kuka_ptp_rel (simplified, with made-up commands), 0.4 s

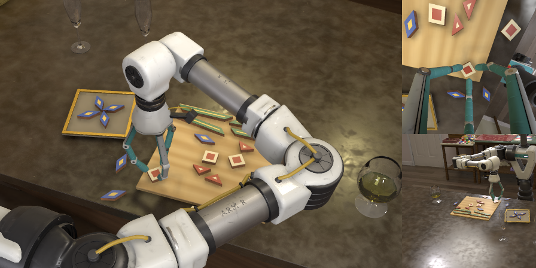R joints 100 40 -80 111 -87 99 82, 472 -85 866, 0 0 -100, -98 18 0, 33, tips 0 -23 200, 20 11 199, -20 12 200. Torso joints 212. Base. Camera -238 -502 1820, 64 28 -72, 40 -92 0

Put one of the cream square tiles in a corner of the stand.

PTP_REL {A1 -1.22, A2 0.07, A3 -0.61, A4 0.18, A5 -1.37, A6 -0.97, A7 -0.08}
GRIP(44.6)
SET_thumb({thumb_x 0.0, thumb_y -4.0, thumb_z 0.0})
SET_index({index_x 4.0, index_y 2.0, index_z 0.0})
SET_middle({middle_x -3.0, middle_y 2.0, middle_z 0.0})
